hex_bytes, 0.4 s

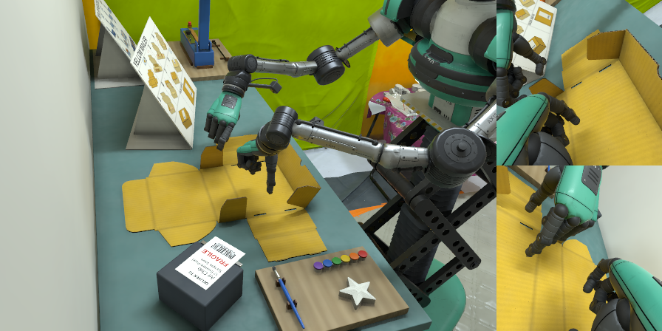R -42 602 972, -22 97 -10, -16 -14 -98, 31, tips 16 15 107, 16 78 108, 6 44 74, -10 40 66, -21 39 60. L 57 626 869, 2 100 -4, 45 -4 -89, 51, tips 15 -1 124, 15 -89 126, 6 -44 74, -10 -40 66, -22 -39 60. Base. Camera 689, 2 56 83, 100 -4 0

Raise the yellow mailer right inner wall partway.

88B42B672730723B56AEB8008008008008008008008008008008008008008008008DE7F36AD91874C511B9180473F73380E8BA74E800800800800800800800800800800800800
